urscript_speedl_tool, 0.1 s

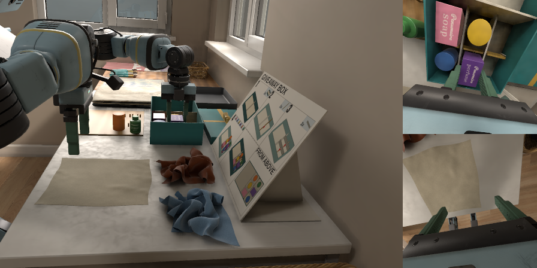R -249 293 701, 0 100 0, 14 0 -99, 110. L -57 365 1096, 0 100 1, 99 0 13, 41. Base. Camera 444, 3 35 94, 100 -7 0

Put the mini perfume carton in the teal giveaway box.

speedl(in_tool([0.000, 0.000, 0.000, 0.00, 0.00, 0.00]), a=5) # right
rq_move(0) # right
speedl(in_tool([0.000, 0.001, 0.048, 0.00, 0.00, 0.00]), a=5) # left
rq_move(167) # left
set_base([0.000, 0.000, 0.00])
